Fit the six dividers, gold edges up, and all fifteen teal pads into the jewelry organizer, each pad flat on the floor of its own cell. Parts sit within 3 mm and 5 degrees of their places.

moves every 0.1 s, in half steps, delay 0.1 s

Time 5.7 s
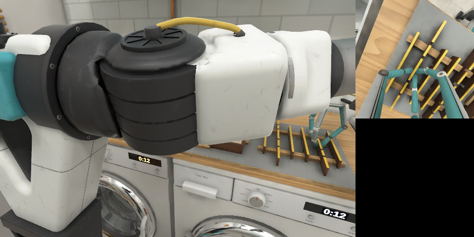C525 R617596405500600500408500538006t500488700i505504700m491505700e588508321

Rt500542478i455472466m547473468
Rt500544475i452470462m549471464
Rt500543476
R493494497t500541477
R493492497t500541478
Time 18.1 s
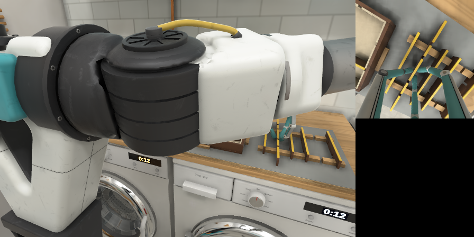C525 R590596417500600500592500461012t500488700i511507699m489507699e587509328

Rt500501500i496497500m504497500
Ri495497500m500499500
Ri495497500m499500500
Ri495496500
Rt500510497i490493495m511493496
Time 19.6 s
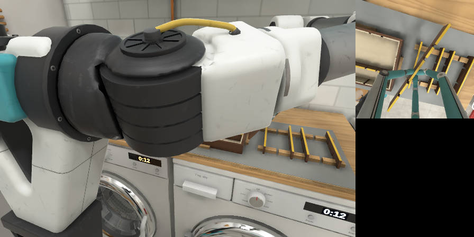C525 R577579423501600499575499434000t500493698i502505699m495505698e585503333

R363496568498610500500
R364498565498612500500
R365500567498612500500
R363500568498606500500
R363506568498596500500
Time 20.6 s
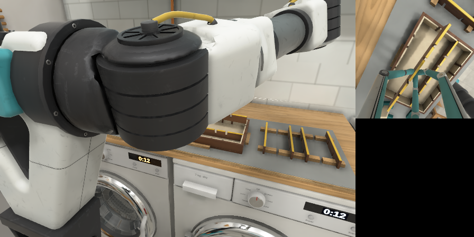C525 R530585447498600496462496407000t500493698i502505699m495505698e565500368

R498500498
R498498498500500500500
hold
hold
R498498500496492499500
R500500500493486497500
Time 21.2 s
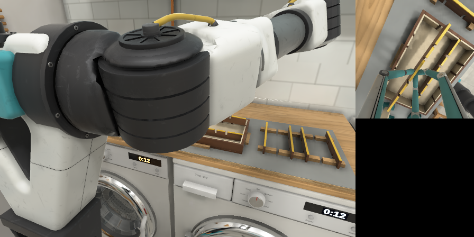C525 R530586447498600497462496408000t500493698i502505699m495505698e565500368

R500504502
R498506500498492498500
R498504498
R498502498
R498502498
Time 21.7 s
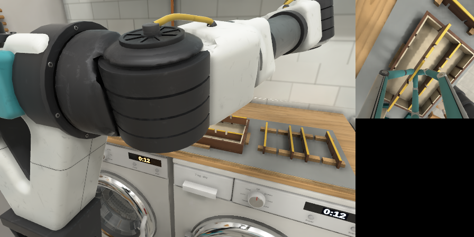C525 R530587447499600494468494406000t500493698i502505699m495505698e563501370

R498504498
R498508498
R498508498
R498506498
hold
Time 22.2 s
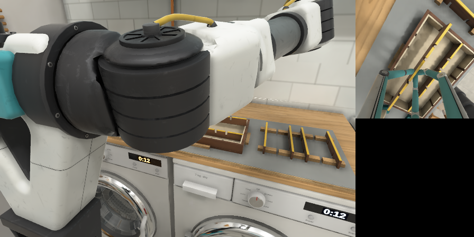C525 R530589447499600494468494406000t500493698i502505699m495505698e563502370

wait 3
R496498499
hold
hold
R496498501
hold
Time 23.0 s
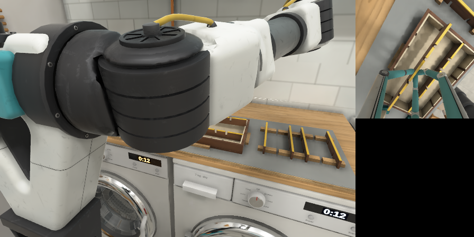C525 R530589447499600494468494406000t500493698i502505699m495505698e563502370

hold
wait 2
R498502498
R497506496
R497510496
R498510498
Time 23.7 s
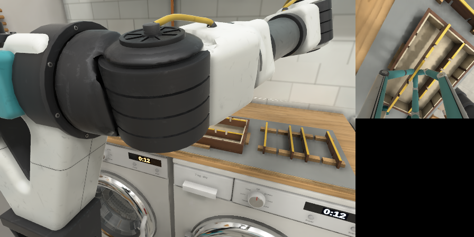C525 R530590448499600494468494406000t500493698i502505699m495505698e563502370

R498510498
R498510498
R498510498
R498510498
R498510500
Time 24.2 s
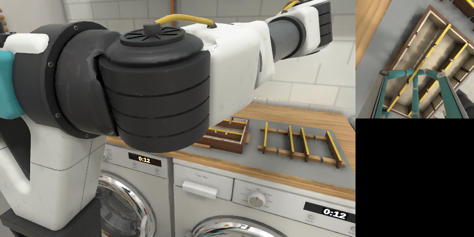C525 R530593447499600494468494406000t500493698i502505699m495505698e563504370

R496510501
R496510499
R498510498
hold
R498502498
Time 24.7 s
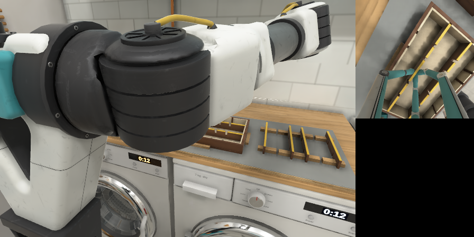C525 R530595448499600494468494406000t500493698i502505699m495505698e563505371

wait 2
Rt500521491i474482485m527483486
Rt500499500i500500501m500500501
Ri501500500m499500500
Rt500499500i501500500m499500500
Rt500499500i501500499m499500499
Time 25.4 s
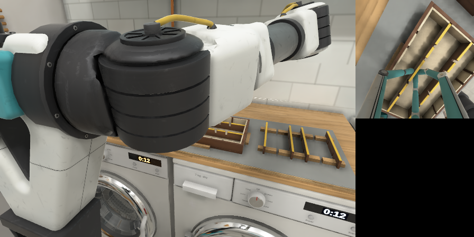C525 R530596448499600494468494406005t500491698i504507700m493507699e563505371

Rt500498499i501500499m499500499
Ri502501499m499501499
Rt500499500
R498486498i501500500
R498464498t500500501i504501501m498500501
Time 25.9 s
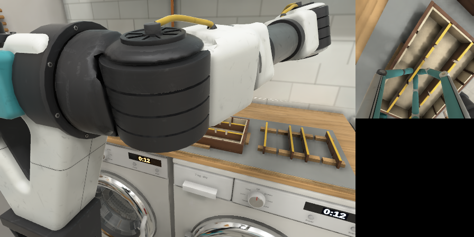C525 R530596448499600494468494406009t500488698i506508699m492508698e563505371

R513440490500488502500t500493501i511503501m492503501
R537424476500466502500t500492501m492503501
R571430459502438502500i507501500m494502501
R597452445504414499500
R614474436504400499500e561492412
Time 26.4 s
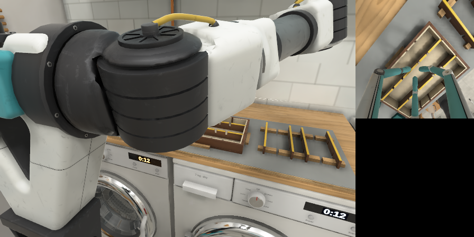C525 R537584444500600495489495401026t500481699i517510700m484510699e567501366

R615490434504394501500m499500500
R613494434504392501500t500499501
R613498434503390504500
R617500433503392504500
R621504433502398502500
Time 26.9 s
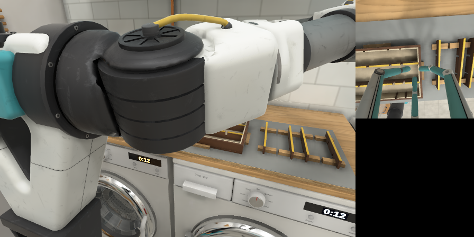C525 R562582430501600499562498421028t500479700i517510699m482510700e579501346

R604514441502416502500
R574528456500440502500
R541532476500464500500
hold
R503508495
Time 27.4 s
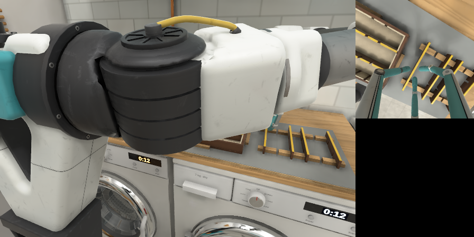C525 R580587421499600500592501460028t500479700i517510699m482510700e585506332

hold
hold
hold
R496508501
R494520501500498500500
R496534501e499506506
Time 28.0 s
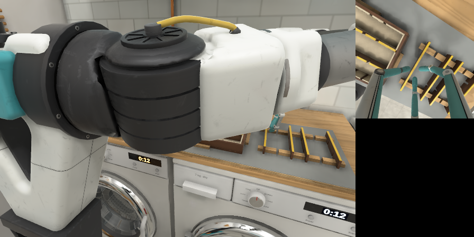C525 R580588420500600500592500461028t500479700i517510699m482510700e586506332

R496540499t500504500i498499500m502498500e499508506
R498534498t500506500i496497500m504497500e500508500
R498522498t500506500m504498500e500512502
R498512498t500506500i496498500m505498500e500510502
Rt500506500i496498500m504498500e500508502
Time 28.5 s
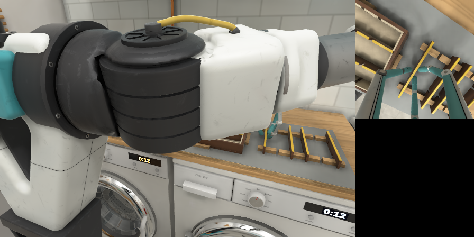C525 R580596420499600500592500462018t500485700i514508699m486508699e585508333

Rt500506500i496498500m504497500
Rt500506500i496497500m504497500
Rt500501499i496497500m500499500
Ri495496500
Ri495496499m499500499
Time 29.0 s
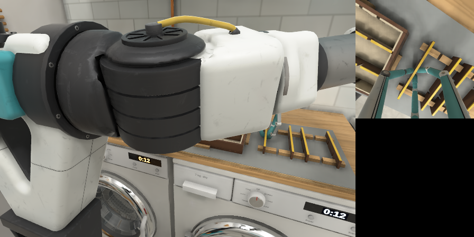C525 R580596421499600500592500462009t500490701i509506700m490506700e585508333

Ri494496499
Rt500510497i489492495m511493496
Rt500526488i470481482m532482484
R496486499t500541478i455471466m546473469
R498468498t500544475i452469462m548471464
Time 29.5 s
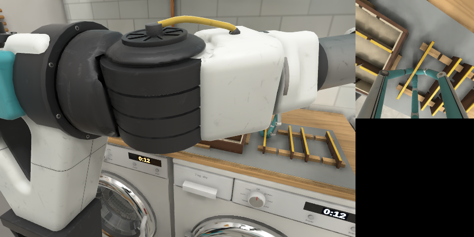C525 R580596421499600500592500462001t500491699i503504699m494504698e585508333

R494442499t500542477i452469462
R488418502500500498500m547470465
R463412510
R425424524
R388448535
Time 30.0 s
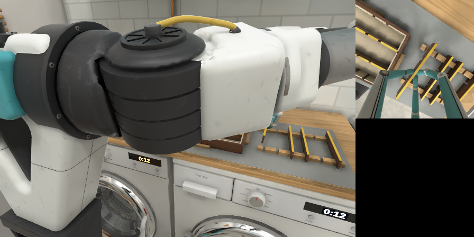C525 R578585421500600500592500462000t500493697i501506698m495505697e585505332

R365472545497500496500e470476569
R358488548
R354494549
R355498547500500498500
R355498547500500498500
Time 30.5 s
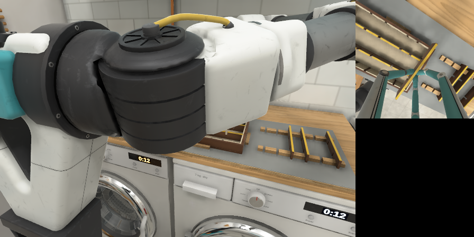C525 R553579430502600499592498462000t500493697i501506698m495505697e579500347

R355498547e441488588
R355498547500500498500
R357502546
R361508544500500498500
R384522536
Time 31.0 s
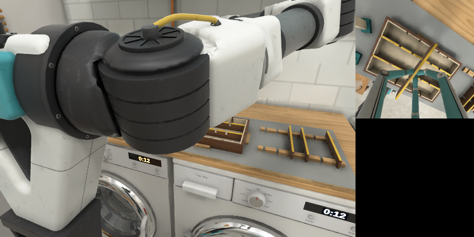C525 R523579440504600498592496462000t500493697i501506698m495505697e566497366

R421536524
R459538510
R484526502
hold
R498500498
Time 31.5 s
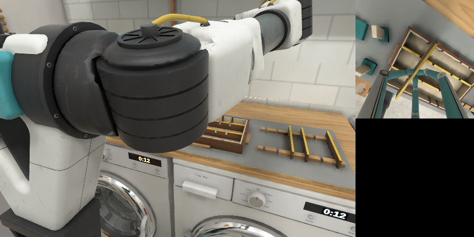C525 R507585446504600498592495462000t500493697i501506698m495505697e557500376

hold
hold
R498498500500496500500
R500500500500488498500
R500504500500486498500
R498506500
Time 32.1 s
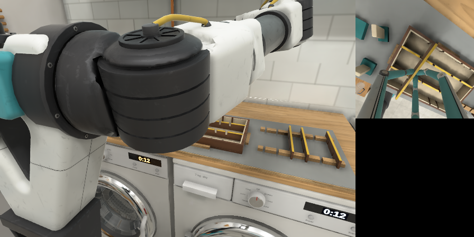C525 R508586446504600498593495464000t500493697i501506698m495505697e557500376

R498506500500494500500
R498506500
R498504498
R498504498
R498506498
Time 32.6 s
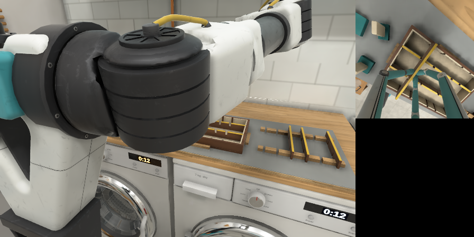C525 R508587446505600498595495469000t500493697i501506698m495505697e557501376

R498510498
R498508498
hold
hold
hold
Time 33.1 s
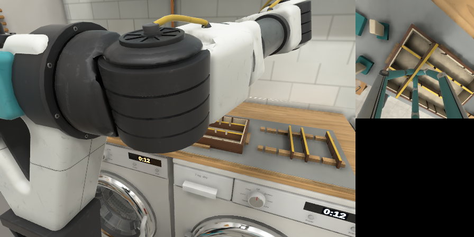C525 R508589446505600498595495469000t500493697i501506698m495505697e557502376

R496500499
R496502499
hold
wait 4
R496496499502500500500
hold
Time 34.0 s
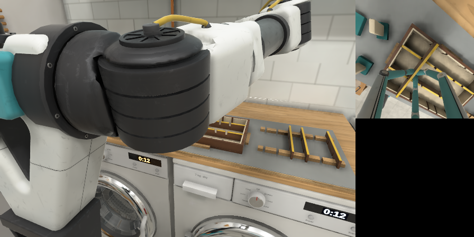C525 R508590446505600498595495469000t500493697i501506698m495505697e557503376

hold
hold
hold
hold
R498496498498502500500
hold
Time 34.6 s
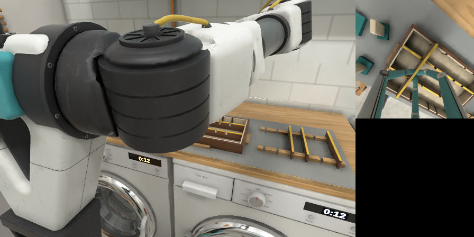C525 R507589446505600499595495469000t500493697i501506698m495505697e557502376

hold
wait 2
R498500498
R498504498500498500500
R498508498
R498510498
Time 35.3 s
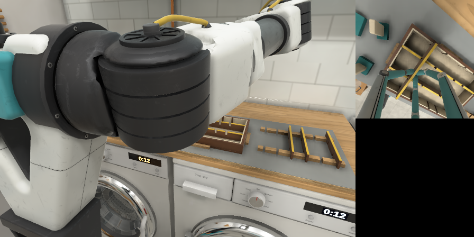C525 R507590446504600498595495468000t500493697i501506698m495505697e557503376

R498512498
R498512498
R498512498
R498510498
R498510498
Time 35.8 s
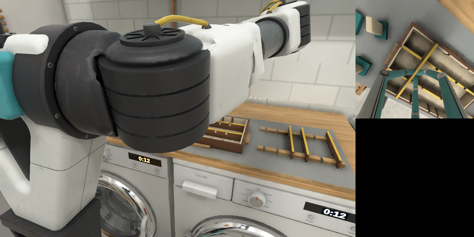C525 R508592446504600498595495469000t500493697i501506698m495505697e557504377

R498510498
R498512498
R498512498
R498510498
hold
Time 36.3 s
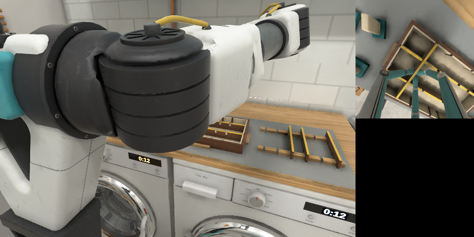C525 R508595446504600498595495469000t500493697i501506698m495505697e557505377

R498498498
hold
hold
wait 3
Rt500527487i467477478m533479480
Rt500507498i492494497m508495497
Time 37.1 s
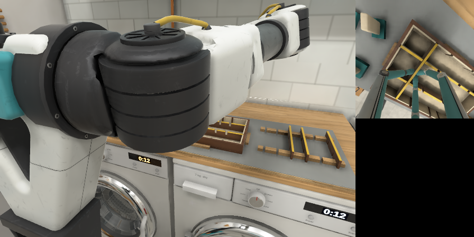C525 R508595446504600498595495469000t500493697i502506699m495505697e557506377

Rt500499500i501500500m499500500
Rt500499500i501501500m499501500
Rt500499500i501500500m499500500
Rt500499499i501500499m499500499
Rt500498499i502500499
hold
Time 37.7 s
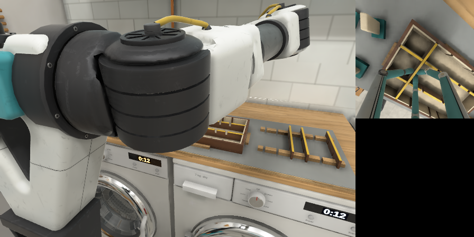C525 R508595446504600498595495469007t500489698i504508699m492507698e557506377

R498490498
R498470498t500501500
R507446495t500496501i508503501m495503501
R534428485t500493502i511504501m492503502
R569426473t500493502i509503501m492503502
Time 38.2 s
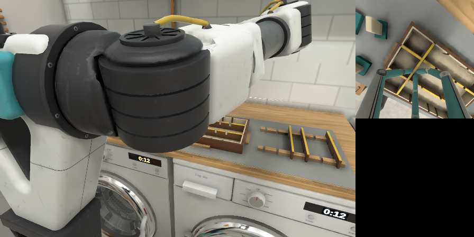C525 R508590445504600498595495469014t500486698i510509699m489508698e557504376

R607444459500502500500t500496501i505500500
R630470450t500498500
R641488444500504502500m499500500
R643496444t500499500e572506400
R643496444m499500500e564506401
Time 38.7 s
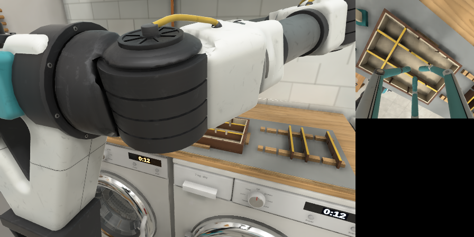C525 R532582437503600499594496467027t500480699i517510699m483510699e570500361

R643496444500502500500e554506405
R643496444500504500500
R643496446
R643498444500504500500
R643498444
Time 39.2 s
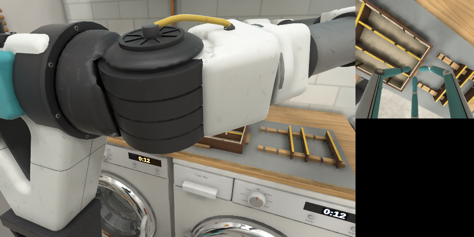C525 R563582425502600499594498465027t500480699i517510699m482510699e582502341

R643498444500504502500
R643496446e520512432
R645496443e515508439
R645496443502502500500
R643498444
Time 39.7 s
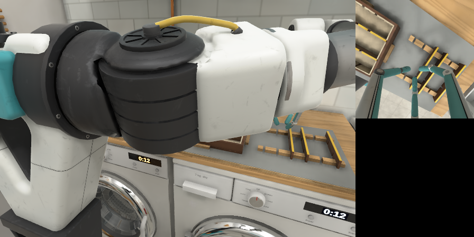C525 R594582413501600500593499464027t500480699i517510699m482510699e587505325

R643498444500504500500
R639502446
R628508450
R593524461
R557532475
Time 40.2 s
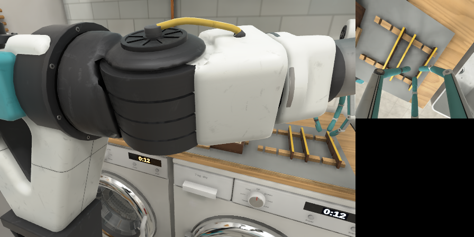C525 R623583402500600500592500462027t500480699i517510699m482510699e588507319

R524526488
hold
hold
hold
hold
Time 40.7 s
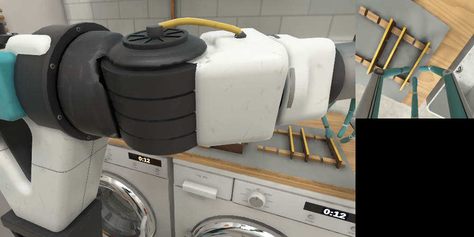C525 R629587400500600500592500462027t500480699i517510699m482510699e589509320

hold
hold
R496496499
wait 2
R494510499502502502500
R494522499
R494536499
R494540499t500502500i498499500m502499500
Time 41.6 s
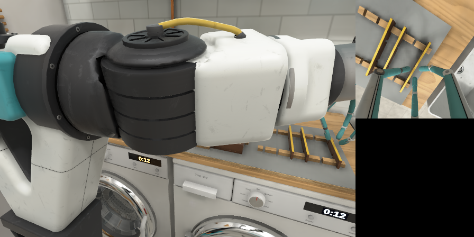C525 R628590400500600500592500461027t500480699i517510699m482510699e589510319

R496534499t500504500i496498500m504498500
R496524499t500504500i496498500m504498500
Rt500504500i496498500m504498500
Rt500504500i496498500m504498500
Rt500504500i496498500m504497500
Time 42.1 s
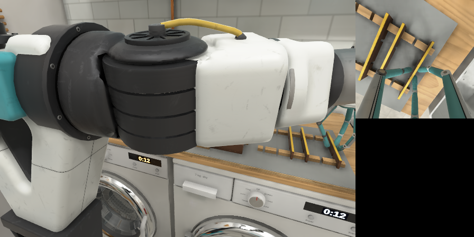C525 R628596400500600501592501461016t500485699i512507699m487508699e589513319

Rt500504500i496497500m504497500
Rt500504500i496497500m504497500
Rt500501500i496497500m504497500
Rt500499500i496497500m505497500
Ri495496500m505496500
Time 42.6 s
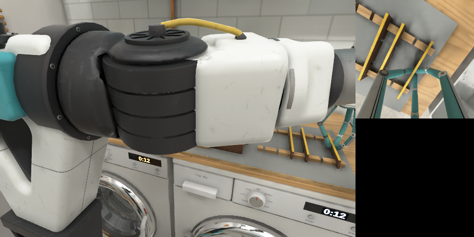C525 R628596400500600501592501461007t500488700i507505700m492505700e589513319

Rt500502499i499498499m502498499
Rt500518493i479487489m520487489
R496486499t500534484i461476474m539476474e499492508
R496466499t500544476i449470461m551469461
R488434502t500542477
R475406506i451469462m549469462
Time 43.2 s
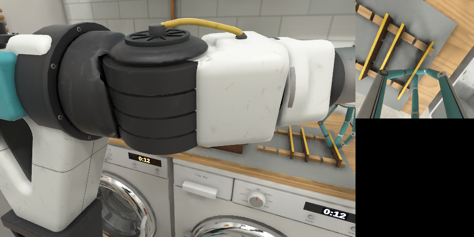C525 R628595400500600500592501461000t500492697i503504699m497504699e589511319

R444406517
R404428533
R368458547498500498500
R348480554
R342490555498500498500e491486534
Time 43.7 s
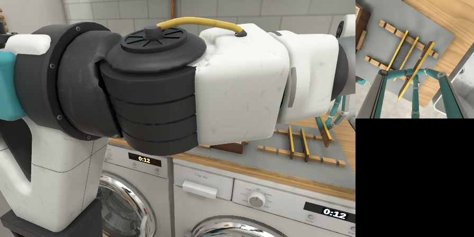C525 R615579405500600501592500461000t500493697i503505698m497505699e588506319

R340494555
R340496555500500498500
R340498555
R342498555
R342498555500500500500e472488581
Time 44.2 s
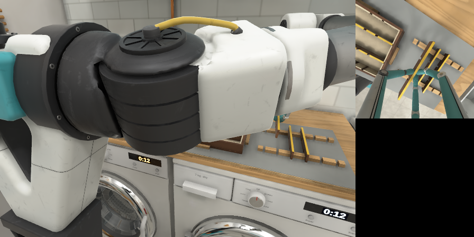C525 R583578417502600500592498461000t500493697i503505698m497505699e586503328

R342496555500500498500e467486586
R340496555e461484589
R340496555e454486594
R342498555500500500500
R344500554
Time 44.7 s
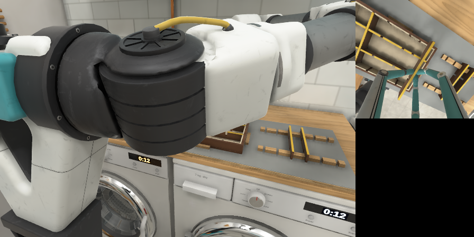C525 R550578429504600499592496461000t500493697i503505698m497505699e579499347

R344506554500500500500
R368520547
R408538530500500498500
R450540516
R481528505
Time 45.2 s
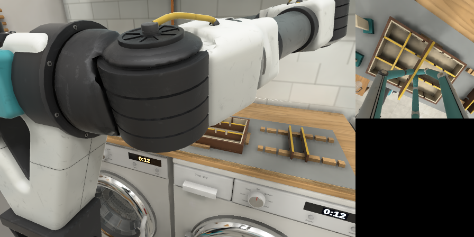C525 R521581440504600498592495461000t500493697i503505698m497505699e566499367

hold
hold
R497498496500500502500
hold
R498498498
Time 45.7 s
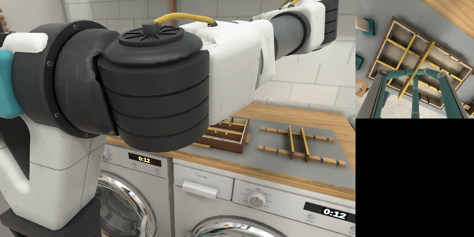C525 R519585441505600499592495461000t500493697i503505698m497505699e565501368

R498498498500500498500
R498500498497500492500
R496502499496500488500
R496504499497500490500
R496506501497500494500
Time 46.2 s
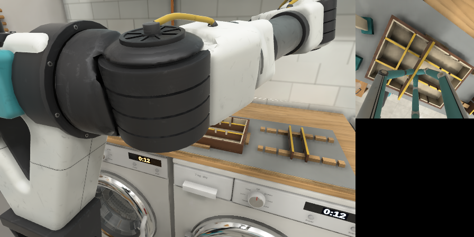C525 R519586441507600497592493461000t500493697i503505698m497505699e563501370

R498504498
R500504498
R498504498
R498504498
R498506498
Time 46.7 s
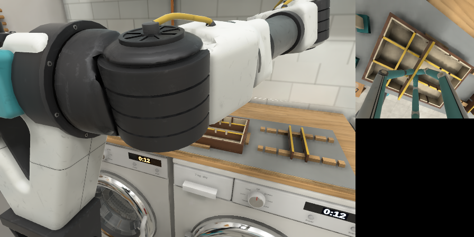C525 R519587441509599496592490461000t500493697i503505698m497505699e562501371

R498508498
R498508498
hold
hold
hold
